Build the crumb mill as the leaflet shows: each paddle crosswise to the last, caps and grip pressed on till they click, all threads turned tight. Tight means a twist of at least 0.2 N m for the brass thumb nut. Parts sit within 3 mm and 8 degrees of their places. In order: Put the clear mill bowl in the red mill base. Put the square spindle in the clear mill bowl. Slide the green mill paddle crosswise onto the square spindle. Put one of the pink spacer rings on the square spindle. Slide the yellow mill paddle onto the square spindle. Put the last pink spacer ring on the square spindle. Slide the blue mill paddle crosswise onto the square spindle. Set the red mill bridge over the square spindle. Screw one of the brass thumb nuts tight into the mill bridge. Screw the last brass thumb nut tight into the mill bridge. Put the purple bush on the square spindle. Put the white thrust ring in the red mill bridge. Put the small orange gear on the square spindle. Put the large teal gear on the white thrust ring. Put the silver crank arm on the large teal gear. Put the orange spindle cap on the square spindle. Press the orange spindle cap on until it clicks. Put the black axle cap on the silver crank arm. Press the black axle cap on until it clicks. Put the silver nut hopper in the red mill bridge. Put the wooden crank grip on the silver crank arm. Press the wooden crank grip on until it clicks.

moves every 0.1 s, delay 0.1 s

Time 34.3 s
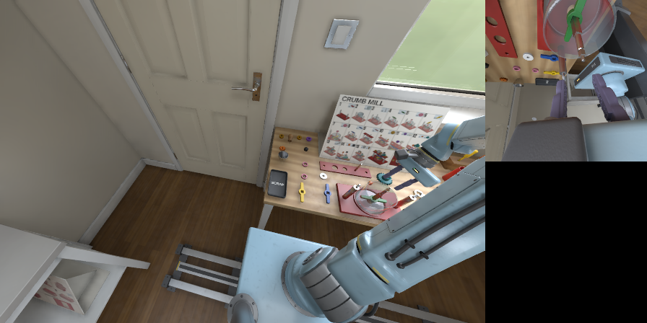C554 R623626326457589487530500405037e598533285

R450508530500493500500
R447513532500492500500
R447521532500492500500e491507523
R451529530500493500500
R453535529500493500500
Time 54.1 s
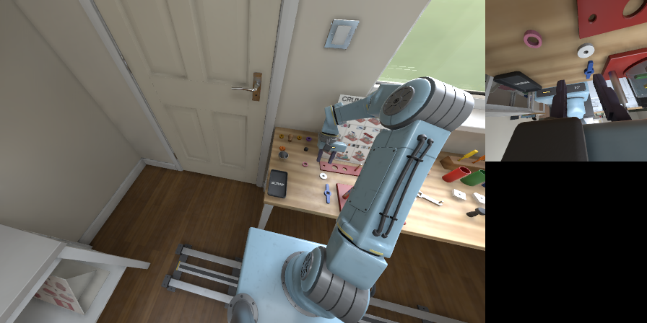C554 R582650363491589455598499478038e585554324

R477515522
R486514513
R494514506
R499509502
R500503501
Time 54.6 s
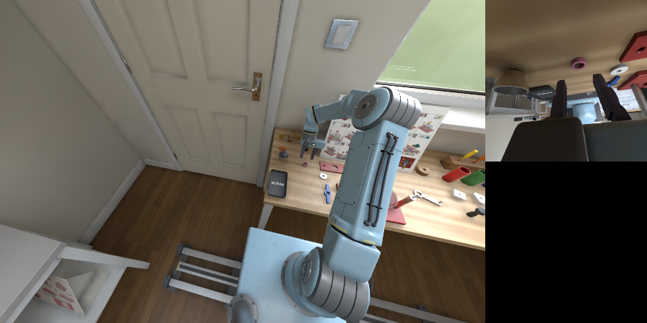C554 R573658371490589455598500478038e582562330

hold
hold
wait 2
R502505495
R503509491
R503512491
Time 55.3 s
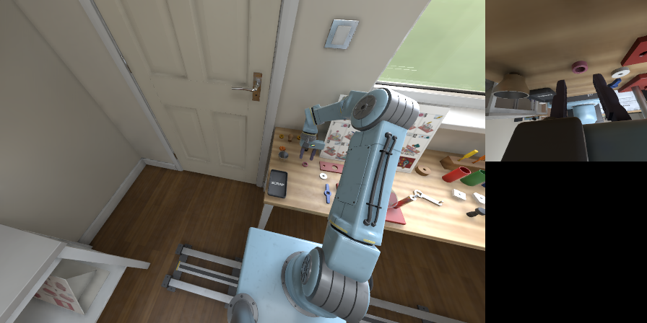C554 R573660370490589456598500478038e583562330

R502513493
R502512496
R502509499
R502505500
hold
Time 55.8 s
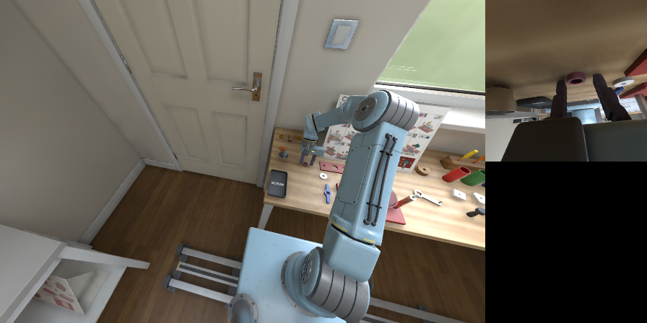C554 R574666367490589456598500478038e584564331

hold
hold
R500500500500500500462
hold
hold
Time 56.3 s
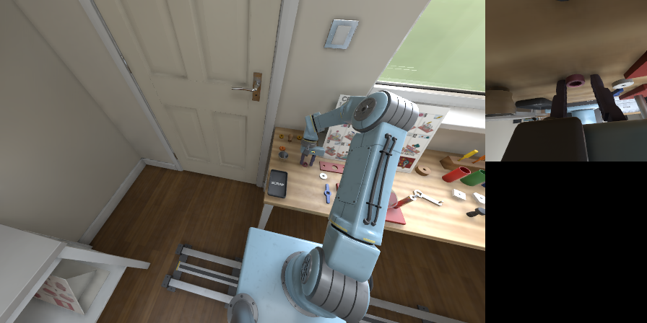C554 R575666367490589456598500478027e585564331

hold
hold
hold
R500495500
R499487500
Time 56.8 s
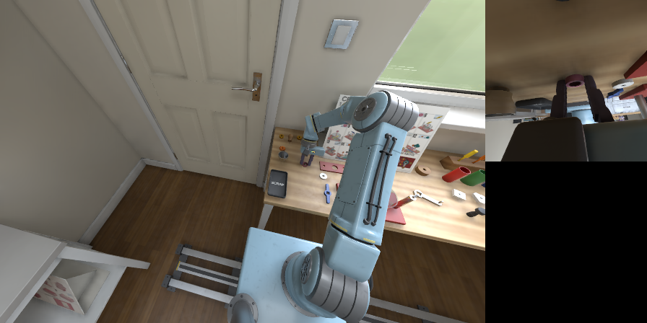C554 R575665367490589456598500478026e584563331

R501482498
R505483496500501500500
R511485492500503500500
R519485486500505500500
R529483478500507500500
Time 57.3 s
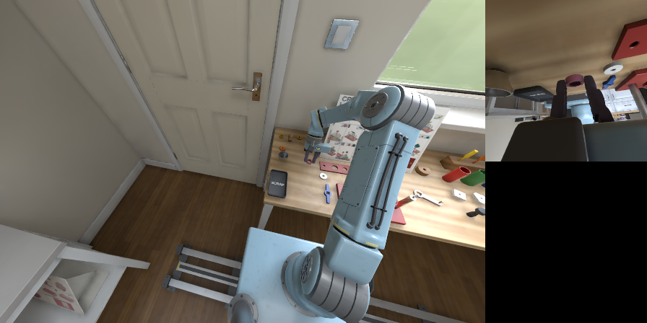C554 R579656364489589456597500474026e586556325

R538478472500509500500
R542475468500510500500
R543474467499511500500e519480465
R545474466499511500500e518481465
R545474466500511500500
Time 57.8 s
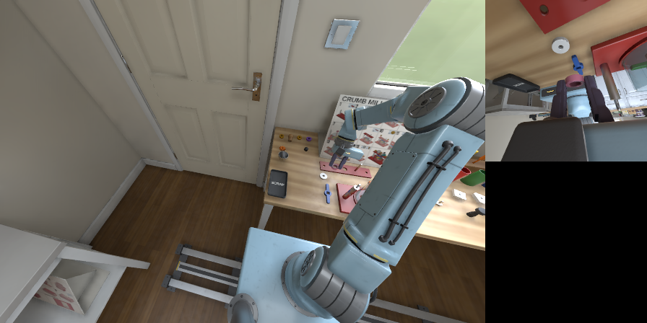C554 R602643347480589459590500456026e596545307

R545474466500511500500
R545474466500511500500
R545475467500511500500
R541476469499510500500
R534481475499508500500
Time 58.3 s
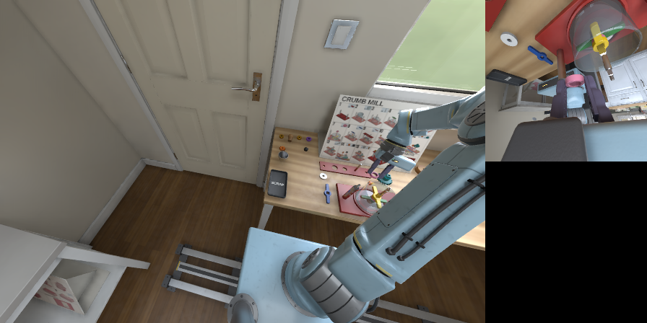C554 R625629329472589464579500439026e601538292

R526486480500506500500
R518495486500504500500
R510504493500503500500
R504508498
R502506499
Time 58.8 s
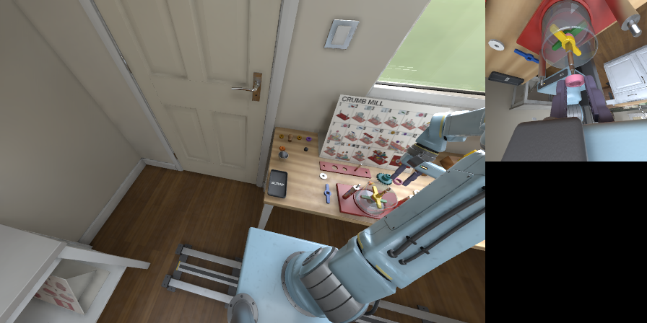C554 R634628323469589466574500433026e604538288

hold
hold
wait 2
R494500496
R489501491
R490504491
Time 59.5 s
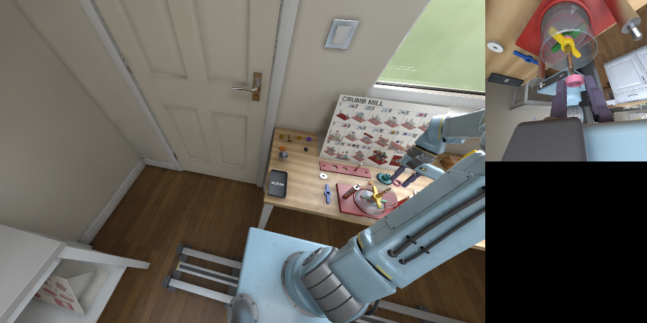C554 R633628321469589466574500433026e602537287

R494507495
R497509498
R498510499
R500513500
R500515500
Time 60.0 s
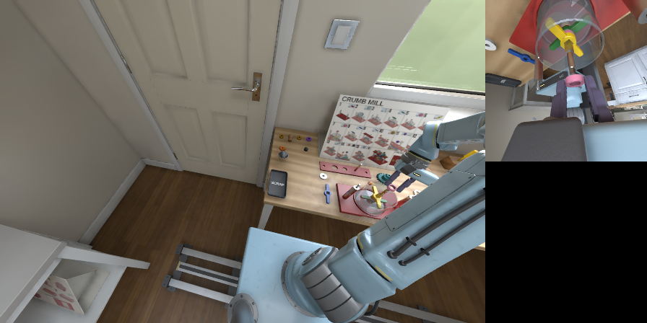C554 R630633319469589466574500433026e603538288

R500519500
R500522500
R500523500e511510504
R500522500
R500519500
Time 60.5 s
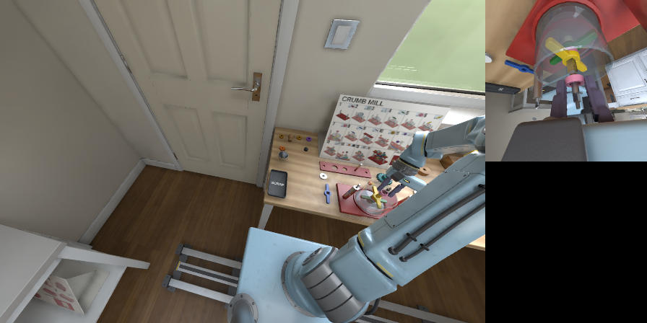C554 R630644319469589466574500433026e608542291

R500516500
R500509500
hold
hold
R500501500500500500514
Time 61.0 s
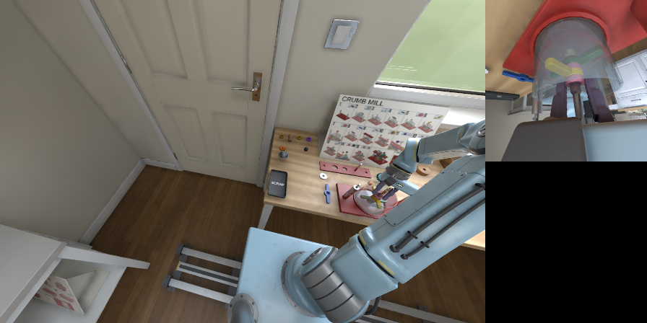C554 R630649319470589466574500433026e610544292

hold
hold
hold
R500498500
R499493501
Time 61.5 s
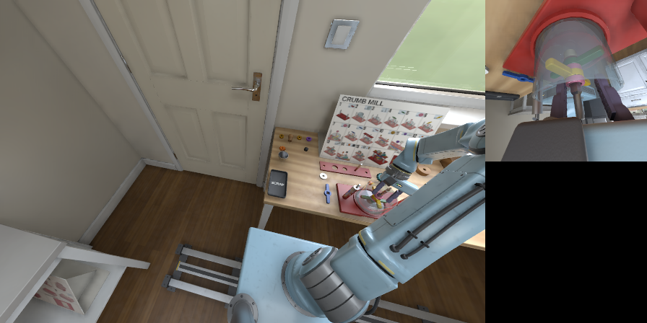C554 R630649319470589466574500433040e610544292

R498483501
R499471501
R500464500
R500461500
R498466500500499500500
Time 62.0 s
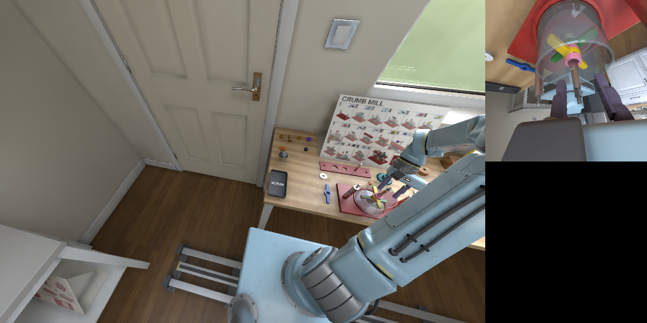C554 R630636320470589466574499433040e603537288

R496476501500497500500
R491489502500493500500
R483498504500489501500
R471504506500484500500
R460507509500478500500
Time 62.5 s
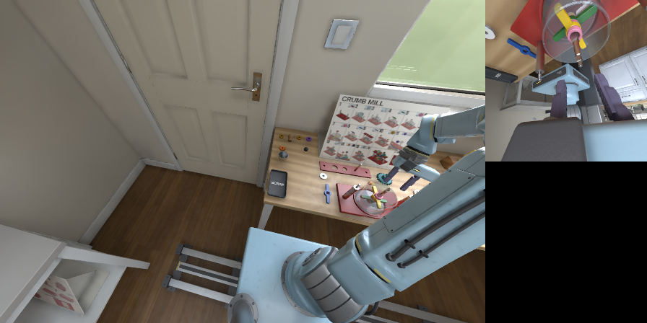C554 R624627321474589463582500443040e596533287

R453507510500474500500
R449508512500472500500e479494508
R451511512500472500500e482497510
R455515511499471500500e484500514
R462524509499473500500
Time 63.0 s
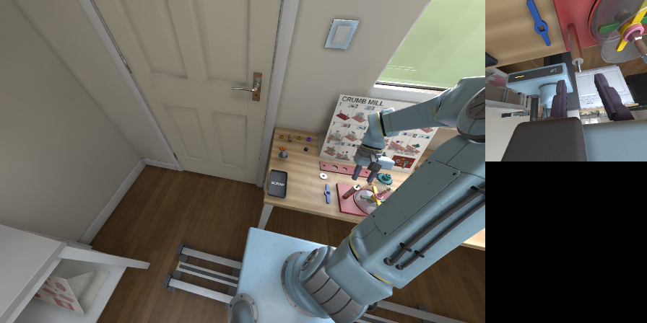C554 R599632326495589455599500489040e586531293

R470534507500479500500
R480542505501485500500
R490545504500490500500
R497539502500494500500
R500527501501496500500
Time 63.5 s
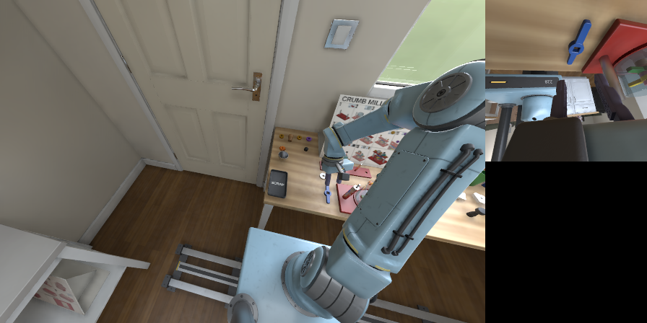C554 R587652329510589455598500521040e586540307

R500515499501497500500
R500506499
R500502500
hold
hold
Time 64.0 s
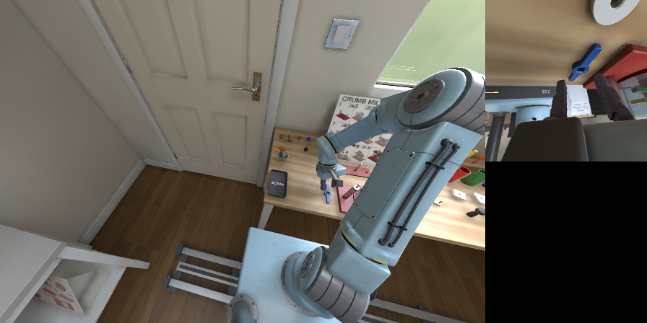C554 R587658329511589456597500525040e587542310

hold
R504504496
R507509493500501500500
R507513493
R505515495
R503513498
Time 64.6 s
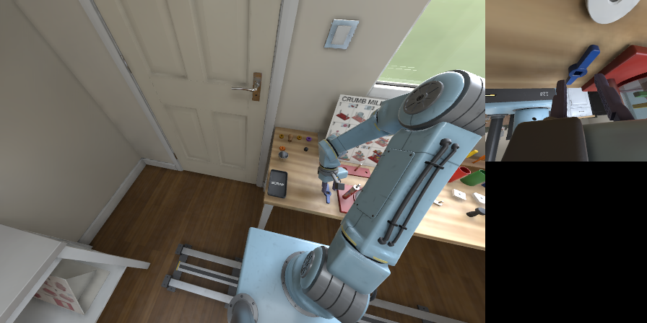C554 R589662327511589456597500524040e589545312

R502509499
R501504500
hold
hold
R500500501500500500460
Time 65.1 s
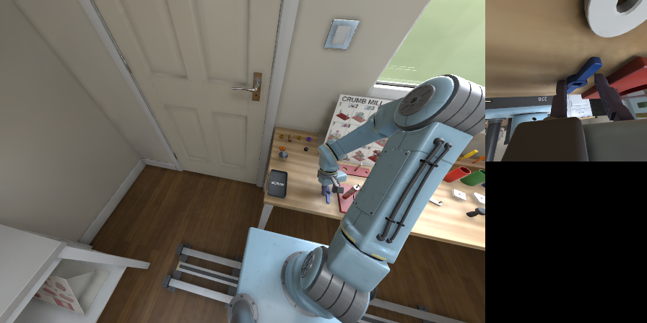C554 R590666326511589456597500524040e590547313

hold
R500500500
hold
hold
hold
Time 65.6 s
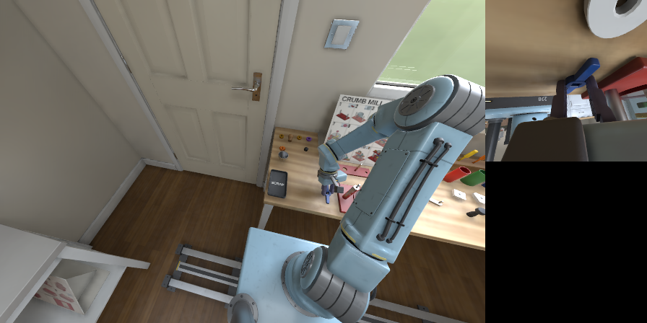C554 R590666327511589456597500524027e590547313

R500499500
R500491500500501500500
R500481500500502500500
R500466500500506500500
R500455499500510500500e494475469
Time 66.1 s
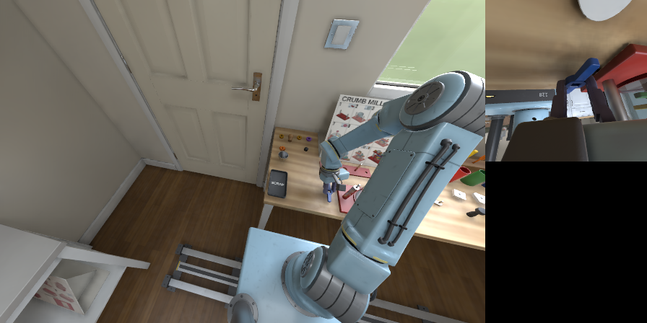C554 R590658326509589456598500519027e588541308

R504448498500512500500
R509450497499514501500
R516457497499520501500
R523465496500526500500
R530471495500529500500
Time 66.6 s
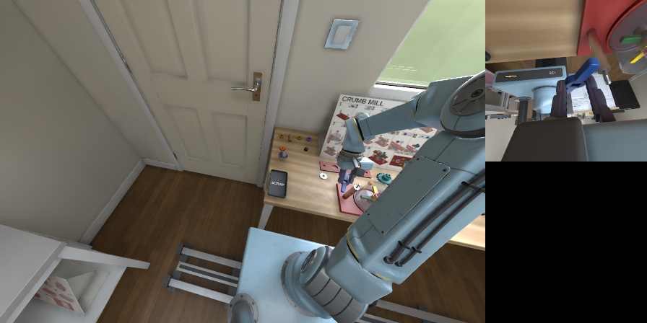C554 R597633325494589455599500486027e586530291

R534475494500529501500
R537480493500530501500
R537486493500529500500
R536492495500529500500
R535497495500529500500
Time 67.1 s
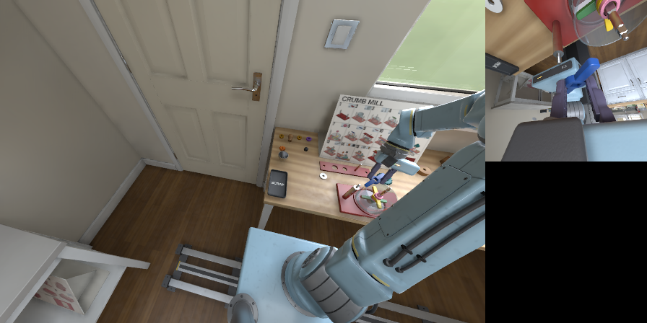C554 R616623322471589466577500436027e593531285

R536503495500529500500
R537508495500529500500
R533509496500526500500
R528508497500522500500e520510495
R520506498500516500500
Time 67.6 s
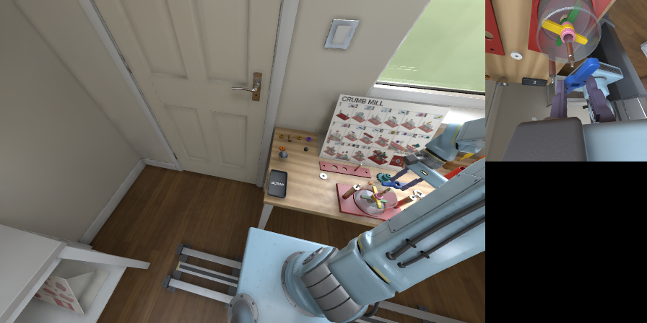C554 R634627320458589483536500407027e604536283

R513504498500509500500
R506502499500504499500
hold
R500500500500501500500
hold
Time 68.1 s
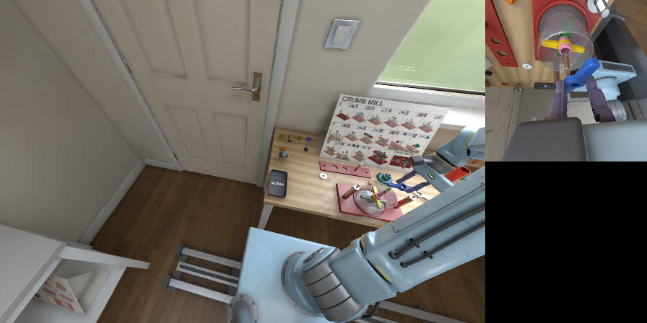C554 R637628319457589487527500404027e606537283

hold
hold
R492500502
R486501504500501500500
R485502504500502500500
R489504503
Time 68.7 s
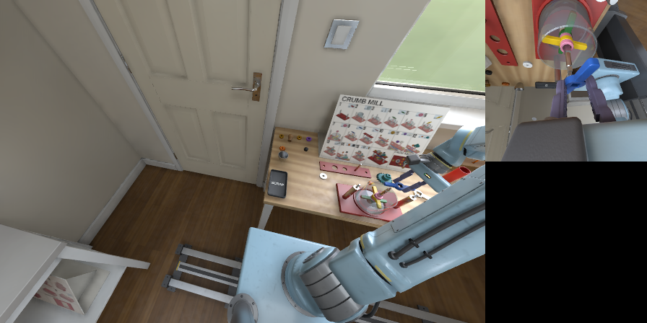C554 R634628320457589488526500403027e604536283

R494507501
R498509500
R500511500
R500512500
R500516500
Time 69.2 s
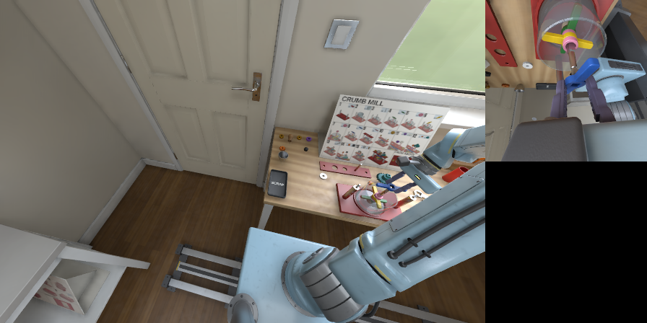C554 R631633321456589488525500403027e605537284

R501520500
R500523500
R500522500
R500518500
R500514500
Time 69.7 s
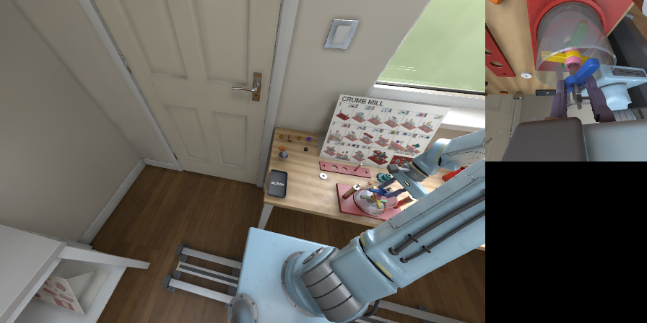C554 R631644321456589488525500403027e610542287

R500508500
hold
hold
R500500500500500500524
hold
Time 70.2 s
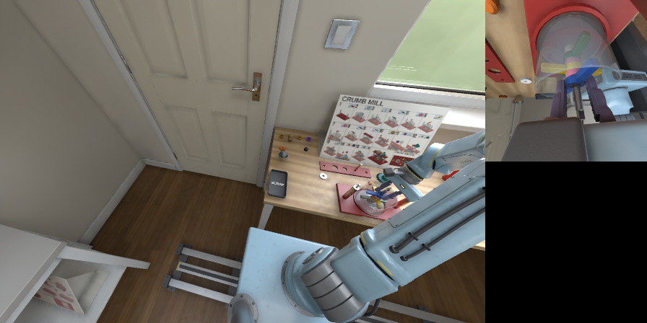C554 R631646321456589488525500403027e611543288

hold
hold
hold
hold
R499499501
R499495502
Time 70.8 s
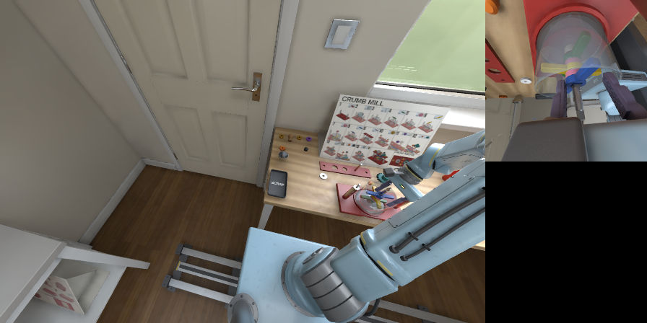C554 R631646321456589488525500403051e611543288

R499489502
R500477501
R500467501
R500464500
R500467501500501499500
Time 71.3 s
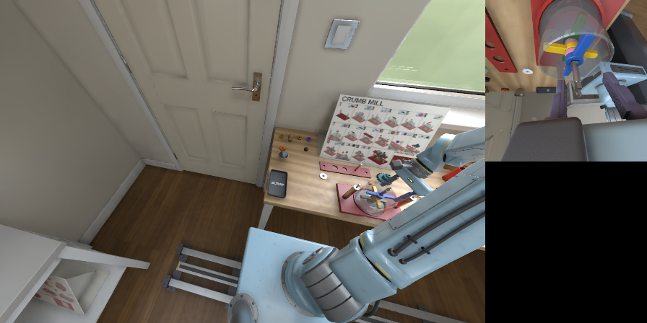C554 R631633322456589488525500403051e605537285

R499477504501502498500
R498487511501504497500
R498496522501506494500
R498502532501509491500
R496507544502512488500
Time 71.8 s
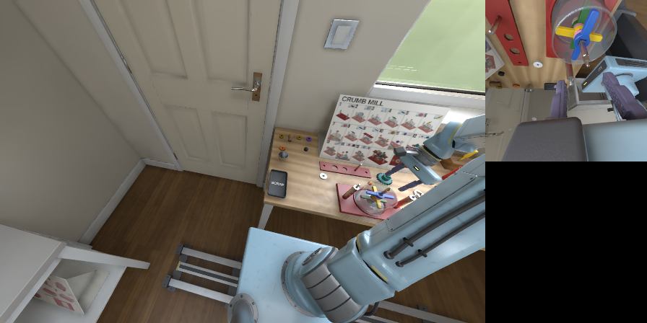C554 R630627331464593494516499401051e599534286

R496513550502514486500
R496523550501513486500e494511529
R497533546500512488500
R498540542500512489500
R497544540499511488500
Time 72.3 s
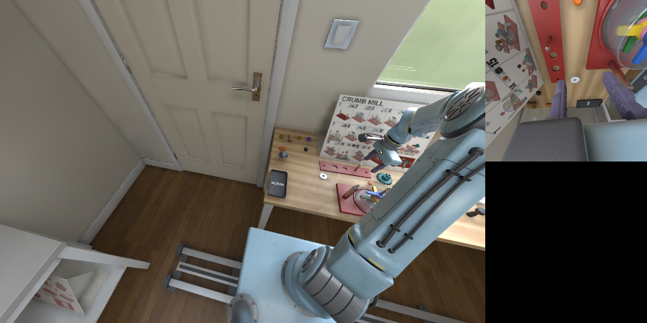C554 R628641356486599500492499400051e596542303

R497540534499510489500
R498533525500508492500
R500525514500505495500
R500518506500502497500
R500510501
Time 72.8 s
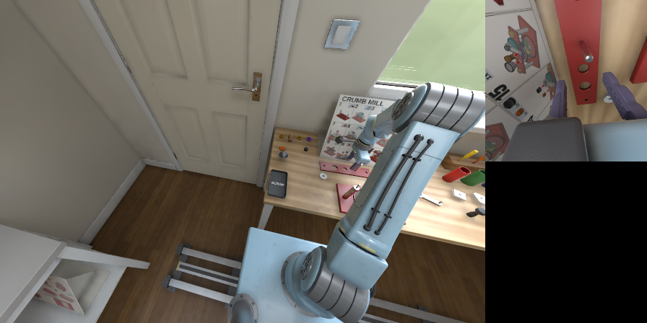C554 R627657367500600500480500402051e592552317

hold
R500501499500501500500
R500500500
hold
hold
hold
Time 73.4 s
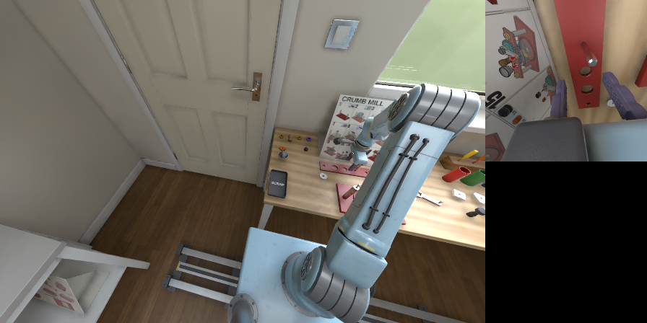C554 R627658368500600500479500402051e592552318

R500500500500500500512
hold
hold
hold
R499503500
R497508499
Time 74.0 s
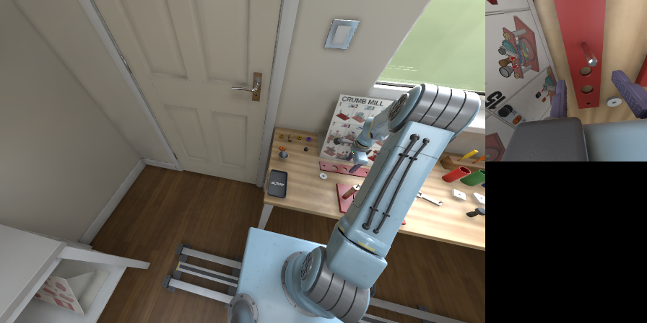C554 R627658368500600500479500402063e592552318

R495513499
R496516500
R497516499
R498512498
R499506498
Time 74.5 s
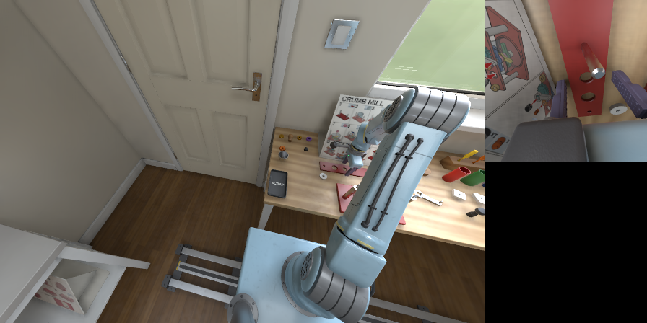C554 R625666367500600500479500402063e593555320

hold
hold
hold
R500500500500500500460
R500500500500500500460
R500500500500500500460
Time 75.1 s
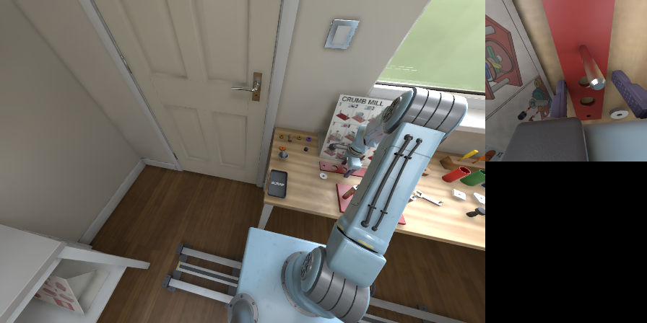C554 R625667366500600500479500402055e593556321

R500500500500500500460
R500500500500500500490
R500500500500500500490
R500495500500500500490
R500486500
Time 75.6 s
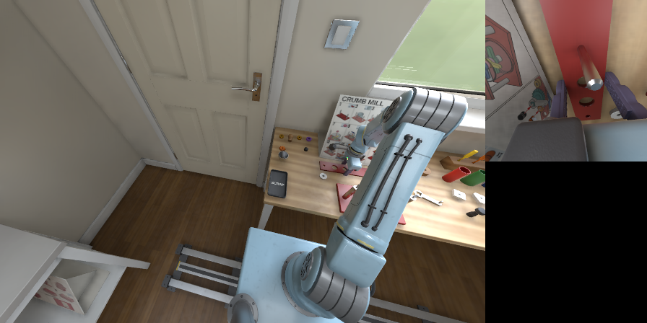C554 R625666366500600500479500402052e593555320

R500474499
R501465497
R502461490
R504461481
R506461471
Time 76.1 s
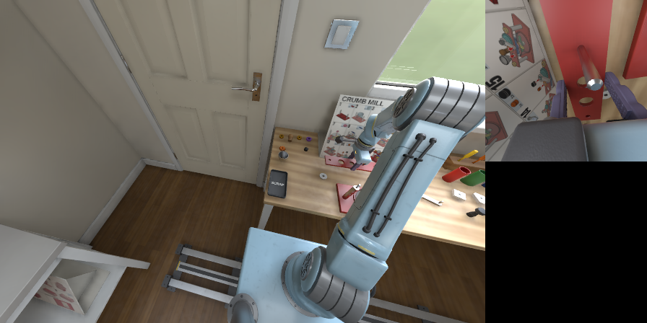C554 R626649362500600500479500402052e589545312

R507458462
R508459454
R510464448
R510475446499501500500
R510486449
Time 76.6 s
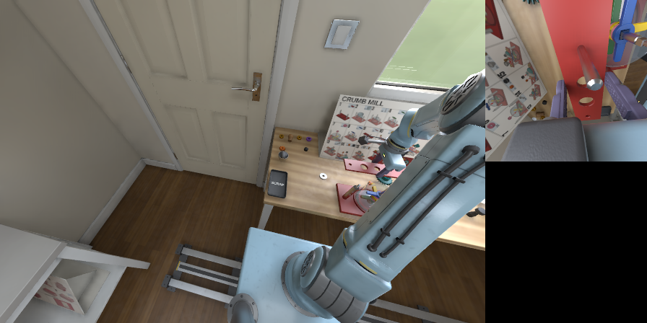C554 R631629338500600500478501402052e584530291

R508493459e499489474
R505497472
R503499484
R502500494
R501500498
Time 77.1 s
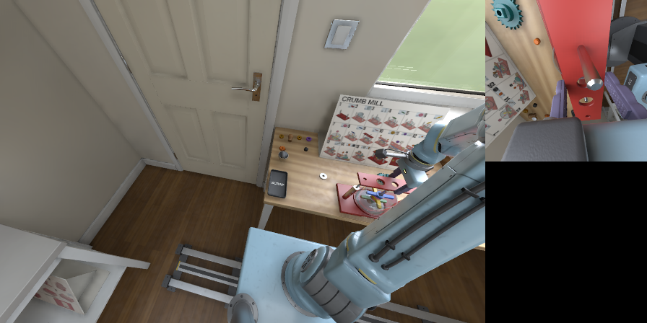C554 R634628324500600500478500402052e584526282

hold
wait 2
R500505499
R500510498
R500511499500500499500
R500510500
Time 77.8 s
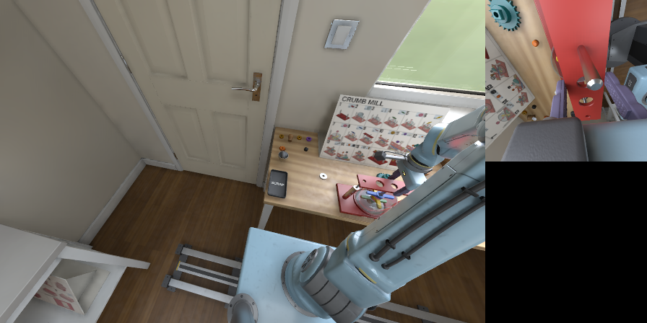C554 R634631323500600500478500402052e585527284

R500512500500500500500
R500516500
R500517500
R500514500
R500508499
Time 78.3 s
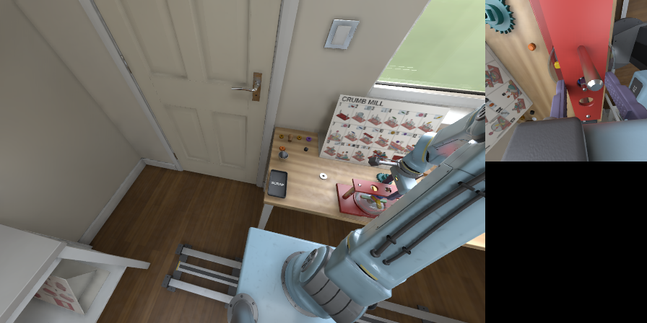C554 R634639324501600500478500402052e589530287

hold
hold
R500499500
R500500500500500500510
R500500500500500500508
hold
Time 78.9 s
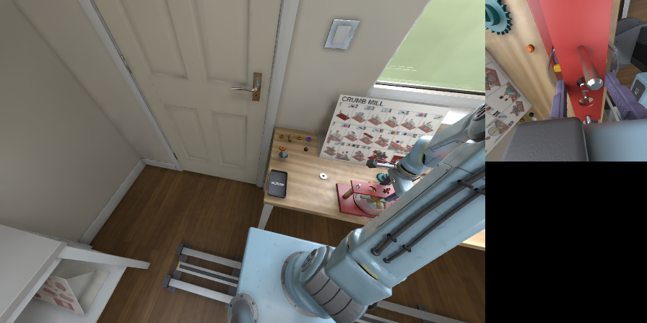C554 R634640323500600501479501402060e589530287

hold
R500499500
R500495501
R500489502
R500479502
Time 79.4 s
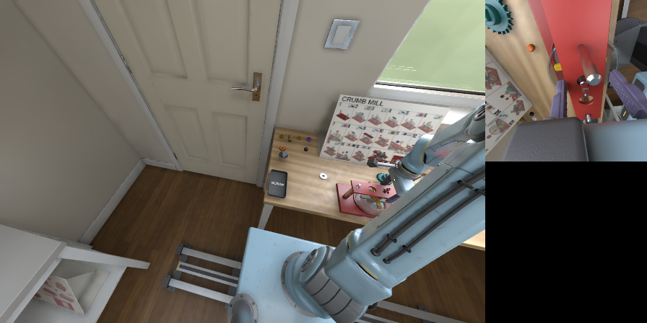C554 R634638324501600500478501402060e588529287

R500472501500499500500
R499475501500497500500
R496484504500495500500
R491494510500491500500
R485502516500486500500
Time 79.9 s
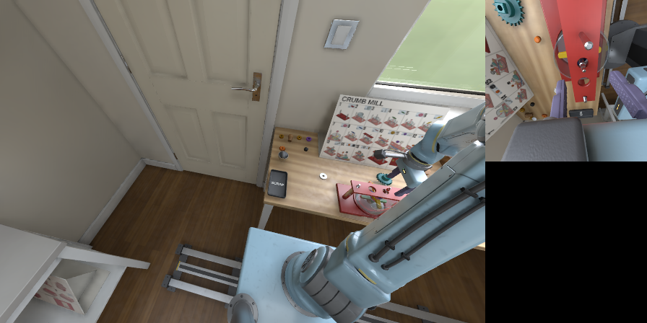C554 R632627326501600501486501401060e583526283

R478507524500480500500
R472509530500476500500
R468510534500473500500
R466511536500471500500
R466511535500471500500
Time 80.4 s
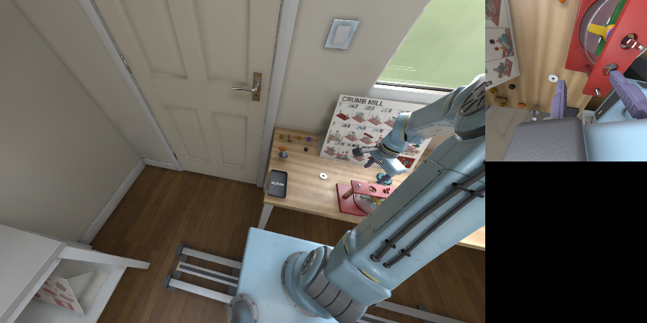C554 R617632342500600501532500405060e582528290

R466510536500471500500
R467510536500471500500
R466511535500471500500
R466511536500471500500
R467510535500471500500e500514522
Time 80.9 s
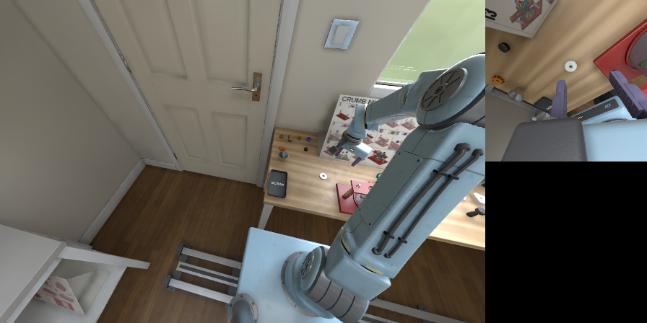C554 R598638362500600500577500436060e580534302

R466510536500471500500e500516523
R466510536500471499500
R467511535500471500500
R468512536500471500500
R474512536500472500500
